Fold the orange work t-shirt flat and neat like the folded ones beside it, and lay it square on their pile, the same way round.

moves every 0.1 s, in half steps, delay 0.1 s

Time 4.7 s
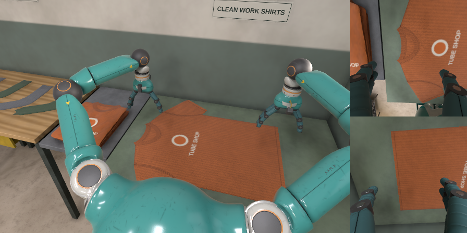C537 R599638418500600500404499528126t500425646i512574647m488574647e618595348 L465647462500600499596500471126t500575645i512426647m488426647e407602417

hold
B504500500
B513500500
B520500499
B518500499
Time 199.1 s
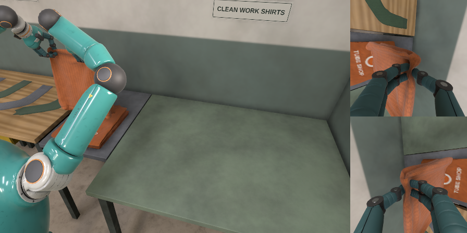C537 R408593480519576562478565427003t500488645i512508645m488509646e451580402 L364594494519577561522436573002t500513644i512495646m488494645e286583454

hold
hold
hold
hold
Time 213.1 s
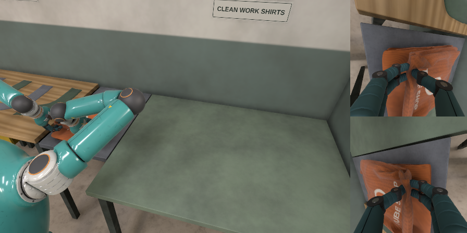C537 R400676452516586549475551418003t500489645i512508645m488509646e462607412 L355677466515586549525449582002t500513644i512495646m488493645e280613468

R498504499497494501500 L498502490497496501500
R499504497497494501500 L496504489497496501500
R499504497497494501500 L494504489497494501500
R499506497497494501500e505496493 L496506489496494500500
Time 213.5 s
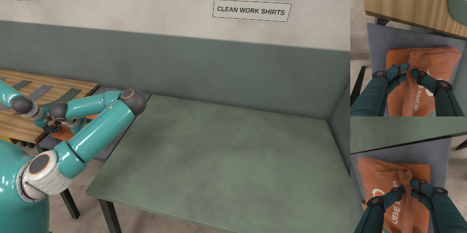C537 R399677452513587548478550416003t500489645i512508645m488509646e463607411 L355677464512587548523450584002t500513644i512495646m488493646e281613468

R499508497497492501500 L496506489496494500500
R499506497496494500500 L497506488497494501500
R499506497495494502500 L497508488497494501500
R497508497 L496508489496496500500
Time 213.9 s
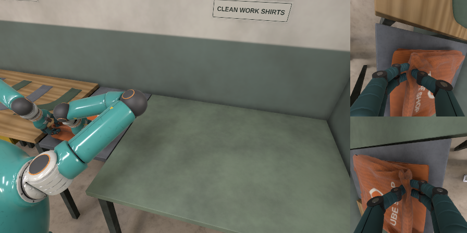C537 R399678451510588546481547414003t500489645i512508645m488509646e464607410 L354679461510588547519452586002t500513644i512495646m488493646e283614469

R498508495497498501500 L498508490496498500500
R497508492496498500500 L497508492496498500500
R499506493496498500500 L499508493
R498506495 L498506495497500501500
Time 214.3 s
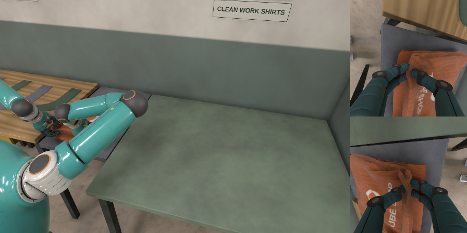C537 R399680450509589544483545412003t500489645i512509645m488509646e464608410 L353681459509589544517455588002t500513644i512494646m488493646e283615469

L499502497497500501500
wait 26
Rt500529482i500479489m500476487 Lt500473484i500522487m500521488
R501500498t500516490i500490494m500488493 L498500499t500485492i500509494m500509494
R501498498t500495499i500508500m500507499 Lt500504499i500490499m500491499
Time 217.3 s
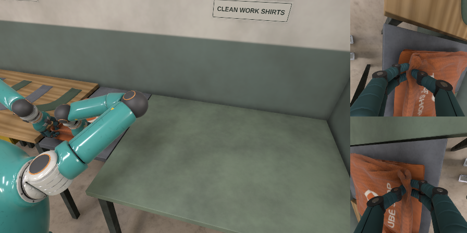C537 R399680450509590543483544412003t500489645i512509646m488509646e464608410 L353681459509590543518456588002t500513644i512494646m488493646e284615469

R500498500497500501500t500483501i500518501m500518500 L498498499t500516502i500479501m500480501
R500498500t500481502i500519502m500519501 Lt500518503i500477501m500480501
R500498500t500483502i500514501m500515501 L501498498t500515502i500484501m500484501
Rt500494500i500506500m500506500 L501498498t500505500i500494500m500494500
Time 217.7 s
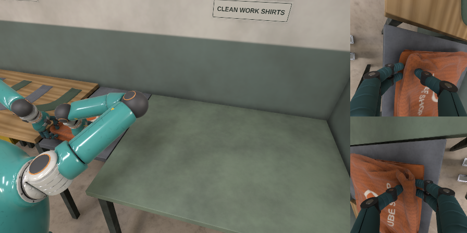C537 R399680449508590542483543412030t500476645i512523647m488523646e465608410 L353681459509590543518456588029t500524645i512478647m488478646e283615469

R500498500i500501500m500501500 Lm500499500
R501498498t500502500 L498498499t500499500
R501498498m500499500
hold
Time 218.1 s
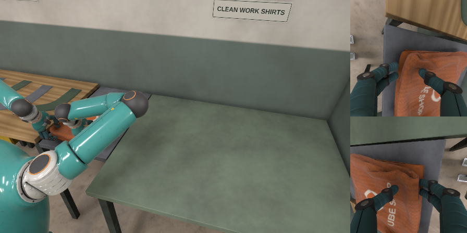C537 R399680449508590542483543412042t500470645i512529647m488529647e465608410 L353680458509590543518456588041t500530645i512472647m488471646e283615469

hold
hold
R496498494500502500500t500495500i500504500m500505500 L499498493t500506500i500495500m500495500
R494496489t500487500i500513500m500513500 L497496488t500514500i500486500m500486500e505492498
R494494484t500479500i500521500m500521500 L497494486t500521500i500479500m500479500e505488498
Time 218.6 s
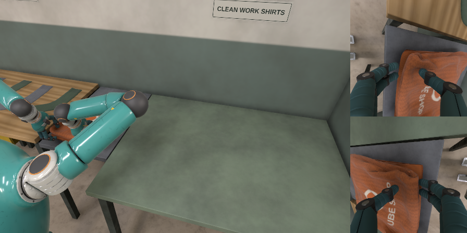C537 R398679449508590542482543412041t500470646i512529647m488529647e464608410 L352680458508590543518456588042t500530645i512471647m488471646e283615469

R496490485t500475500i500525500m500525500 L497490486497502501500t500524500i500475500m500475500
R496482485498502499500 L497482488495502502500
R497476488496502500500 L497476492495502502500
R497470492493502501500i500504499 L498470495494502499500
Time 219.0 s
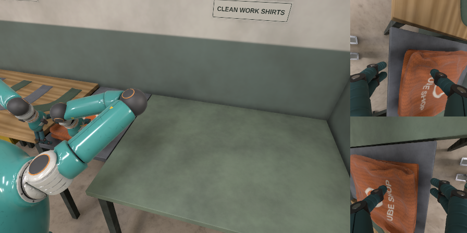C537 R397676445509591541481542411094t500444646i512555647m488555647e464606410 L352677454508591541519458589095t500556646i512445647m488445647e284612468

R500466496493504501500 L499466497493502501500
R499464497495504502500 L500464500495502502500
R500464500496502500500e499476487 L501464503496502500500
R500466500496502500500 L502464505496502500500
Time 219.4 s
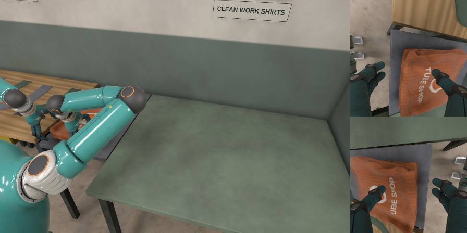C537 R397669444509592537479538410098t500442646i512557646m488557647e464602407 L352670454508593537521462590098t500558645i512443647m488443647e281608466

R500466500495504502500 L500466504495504502500
R499466502 L501468507
R499468502497502501500 L503466508497502501500e493480491
R501468503498502499500 L503468508498502499500
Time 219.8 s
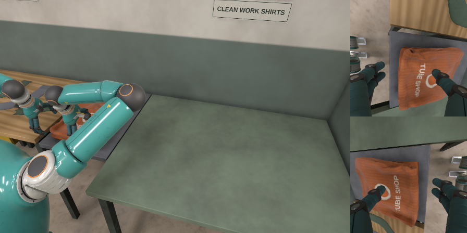C537 R397661444509594534477535409098t500442646i512557646m488557647e464598405 L352662455508594534523465591098t500558645i512443647m488443647e278605465

R503468503501502498500 L500468509501502498500
R501470507503504499500 L501468512503502499500
R502470510 L503470512502504501500
R503472512 L504472515502502501500
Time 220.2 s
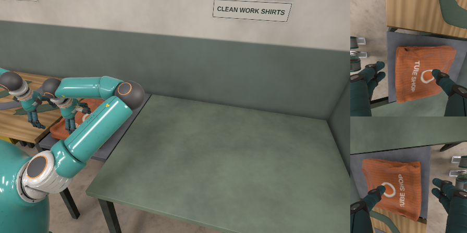C537 R397654445510593535475536410098t500442646i512557646m488557647e463595403 L352655457509594534524465590098t500558645i512443647m488443647e277602463

R503474512503502499500 L504474515503502499500
R503476512 L504476515503502499500
R501480512 L503480512
R502484510500502500500 L502484510
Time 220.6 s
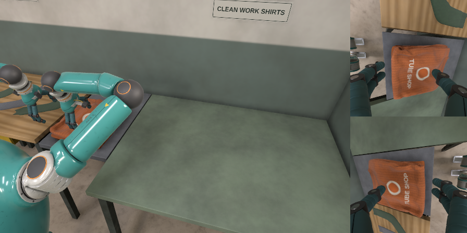C537 R398648448511593536474537411098t500442646i512557646m488557647e463594403 L353649461510593535526464589098t500558645i512443647m488443647e276600462

R503488508e498490495 L502488510502502501500
hold
hold
hold
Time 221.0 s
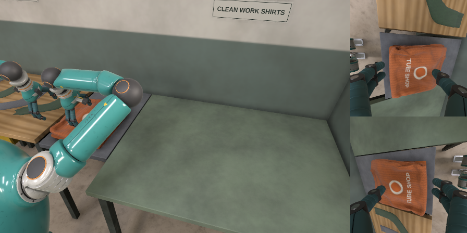C537 R398646449511593535473537411098t500442646i512557646m488557647e462592402 L354647462510593536527463589098t500558645i512443647m488443647e276600462

R502506505497500501500t500509500i500491500m500492500 L501508503497500501500t500489500i500508500m500509500
R504514511495500502500t500513500i500487500m500488500 L503514508493500501500t500485500i500512500m500512500
R506522516492500503500i500487500m500488500 L504522515490498502500t500488500i500512500m500512500
R507526518489500504500i500488500m500488500 L504526517488498503500i500512500m500512500
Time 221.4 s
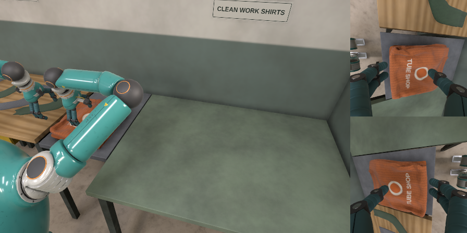C537 R399648450510594533473534410081t500451646i512548646m488549647e462593403 L354649463509594532527466590079t500547646i512451647m488451646e276601462

R509528519488500503500t500503500i500488500m500488500 L504530517488500503500i500512500m500512500
R509532519486500503500t500503500i500488500m500488500 L504534517486500503500t500497500i500512500m500512500
R507534518485500504500t500506500i500495500m500495500 L504534517485500504500t500494500i500505500m500505500
R507536518485500504500t500508500i500496500m500495500 L504534517485500504500t500492500i500505500m500505500
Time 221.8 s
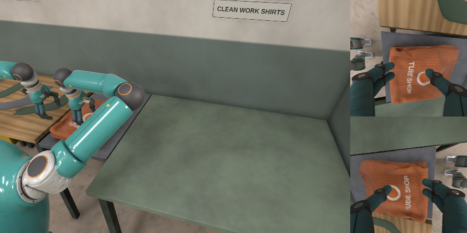C537 R401655454507597523472524407062t500456646i512535646m488535647e463598406 L355656467507597522527477593062t500543646i512464647m488465647e277605465

R508536517485498504500t500503500i500499500m500499500 L504534515486500503500t500497500e506516507
R508536517485498504500t500508499i500491499m500491499 L503534514486500503500t500487498i500513498m500512498
R507534514487500505500t500503500i500498500m500498500 L501536512485500504500t500495500i500502500m500502500
R507536514487500505500t500505500 L502536510487500505500t500496500i500502500m500502500
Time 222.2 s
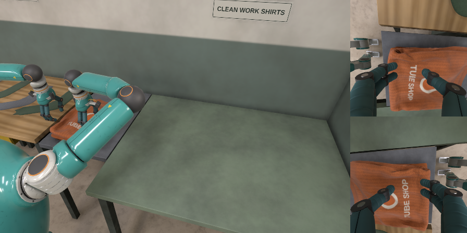C537 R402663458504599512472512405050t500463646i512530646m488531646e462603409 L356664470504599511528488595045t500533645i512472646m488472646e279609466

R506534511488500503500 L502532510489500504500i500496501m500496501
R505530509490500502500 L500528509490500502500
R504526506492500503500i500501500 L499524506490500502500
R503520503495500502500 L500518504
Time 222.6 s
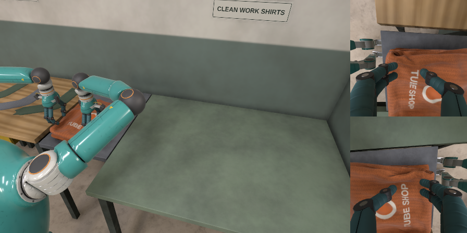C537 R403670460501600503472503404048t500466646i512531646m488531647e462607412 L356671471501600502528498596046t500533645i512469647m488469647e280614468

R502510501497500501500 L501510503497500501500
L500502500
hold
hold
R500504500 L500504500
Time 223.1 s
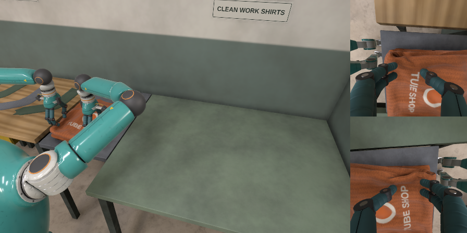C537 R404672460500600501472501404048t500467646i512531646m488531647e462609413 L356672472500600500528500596047t500533645i512469647m488469647e281616469

R500508500 L500508500
R502510501498500499500 L497510501
R502512501 L497512501
R503516499 L497514501
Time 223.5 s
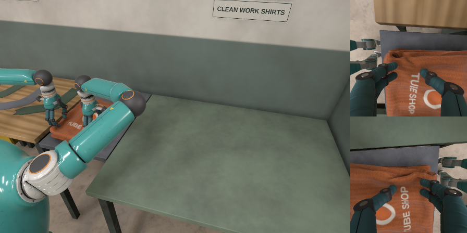C537 R404673460500600501472501404048t500467646i512531646m488531647e462610413 L356674472500600500528500596047t500533645i512469647m488469647e281616469

R503516497 L497516501
R505516498 L497516501
R504516500 L497516501500502500500
R504514500e501498498 L497516501
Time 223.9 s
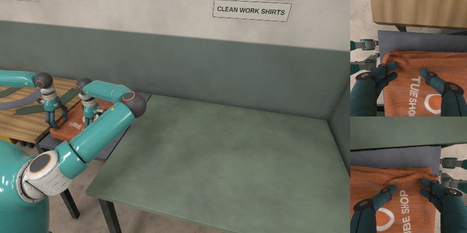C537 R404677460500600500472500404048t500467646i512531646m488531647e463612414 L355677472500600500528500596047t500533645i512469647m488469647e280618469

R505514498 L497516503
R505512498 L497516503
R505514498 L497514501
R505512498 L497512501
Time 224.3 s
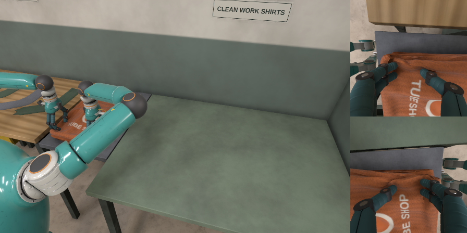C537 R405680460500600500472500404048t500467646i512531646m488531647e463612413 L355680472500600500529500596047t500532645i512469647m488469647e280620469

R505510498t500501500 L497510501i500499500
L497508501t500501500
Rm500501500 L497508501i500499500
Ri500501501 Lm500499500
Rt500501499
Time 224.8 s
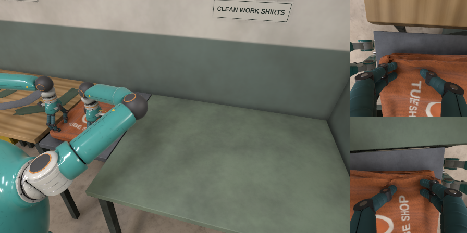C537 R406681460500600501472501404048t500467645i512531647m488531646e464612413 L354682472501600500528500596047t500533645i512469646m488469646e279620469

hold
Rm500501500
Rt500501500i500502500 Lt500501501i500499501
hold
Rt500502500 Li500498501
R504506500498500499500m500502501
L497506501m500499501
R504500500t500501501 L496500500
R505492498498502499500i500501501 L495492502501500503500t500501500
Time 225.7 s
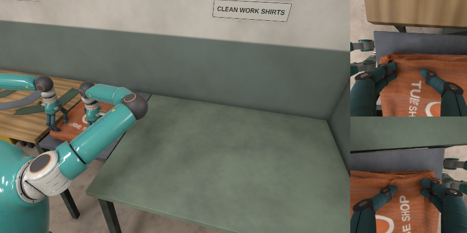C537 R406681460500600500472500404048t500468645i512532646m488532647e464612413 L354681472501600500528500596047t500533646i512468647m488468647e279620469

R505484498 L496484500
R505476498498500499500 L498476499m500499500
R501472498i500499500m500499500 L500472500i500501500m500500499e502482496
R500474500t500499500 L500472500t500499500e502482496
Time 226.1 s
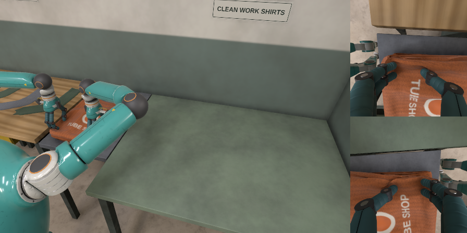C537 R407677459500600499471499404048t500468646i512533647m488533647e464611412 L353677472500600500528500596049t500534646i512467647m488468647e279619469

R500478500 L498478499e502484496
R500482500 L500482500
R498490499 L501490498
hold
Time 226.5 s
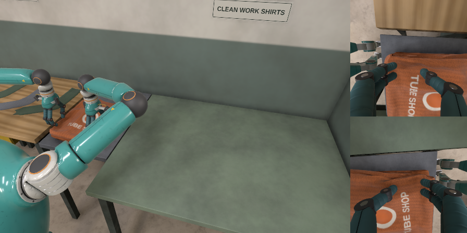C537 R407672459500600499472499404048t500467646i512533647m488532647e464609411 L353673472500600501529500596048t500533646i512468647m488468646e279615468

L500500500
hold
R500500500t500496500i500503500m500503500 Lt500504500i500496500m500496501
R497492497504500500500t500488500i500511500m500511500 L499492497503498499500t500512500i500488500m500488501
R494484493508500497500t500480500i500519500m500519500 L501482494507498499500t500520499i500480499m500480500
R492474488511500496500t500475499i500525499m500525499 L501472487512500497500t500525500i500475500m500475500
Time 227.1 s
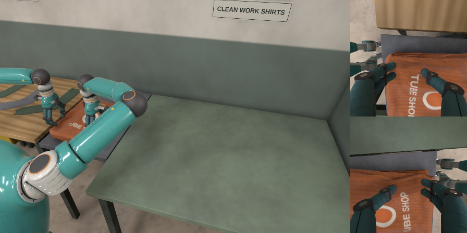C537 R407672459500600499472499404051t500465646i512534647m488534647e464608411 L353672472500600501528499596051t500535646i512466647m488466647e279615468

R489466484514500497500t500472499i500527499m500527499 L500466485513500495500t500527500i500476500m500475500
R488462484517500496500t500476499i500523499m500523499 L499464482515500496500t500524499i500476499m500476499
R485462485517500496500t500485500i500516500m500516500 L501462483515500496500t500515499m500485499
R486460483515500496500t500493500i500508500m500508500 L501460483515500496500
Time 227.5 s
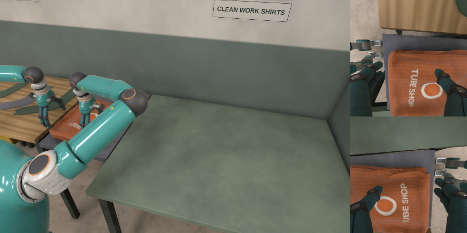C537 R405666456503600509472509405110t500435646i512563647m488562647e464604408 L353666470503599510528490596110t500564646i512438648m488437648e277610466

R488460484516500494500i500502500 L501460483515500496500
R488460484518500495500 L501460483516500494500
R486460483517500496500e494470484 L501462483516500494500
R486462483515500496500e494468484 L501462483515500496500
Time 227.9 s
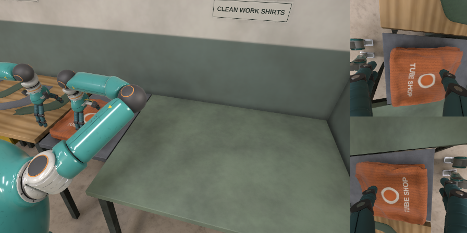C537 R402657453507597522472523407126t500424646i512574647m488574647e464599405 L354657466506597522527477594126t500575645i512426646m488426646e276605464

R487466485515500496500 L500466485514500497500
R491472490512500497500 L499472487512500497500
R495480491508500497500 L500480491508500497500
R496490494 L500488496
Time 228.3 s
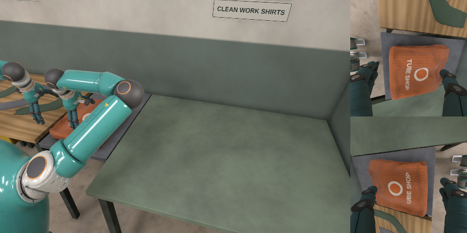C537 R399648450510593534473536411126t500424646i512574647m488574647e463593402 L354649463510593534526465590126t500575645i512426646m488426647e276600462

L501496498502500501500
hold
L500502500500500500500
hold
